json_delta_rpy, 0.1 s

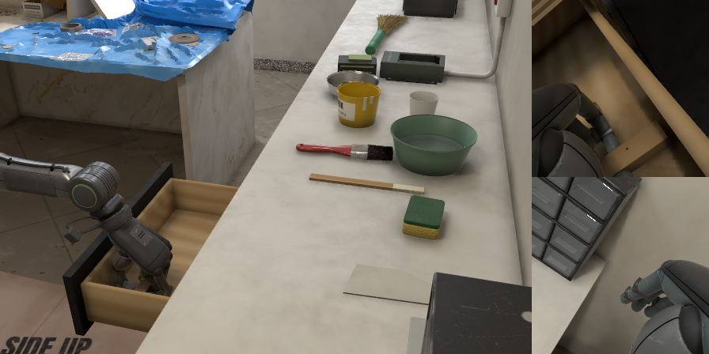R 687 -496 1124, 0 0 -100, 100 0 0, 114, tips 18 -13 147, 25 124 148, 5 125 149, -15 125 145, -33 123 122. L 384 353 732, -16 0 -99, -99 2 16, 10, tips 22 -35 128, 21 -72 129, 8 -54 75, -12 -51 67, -26 -50 61. Camera 879 -454 1526, -24 83 -50, 96 27 -1

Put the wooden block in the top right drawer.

{"left": {"position": {"x": 0.9, "y": 0.1, "z": 1.9}, "grip": 0.10, "thumb": {"thumb_x": 0.0, "thumb_y": 1.3, "thumb_z": 0.4}, "index": {"index_x": 0.0, "index_y": -1.1, "index_z": -0.1}}}
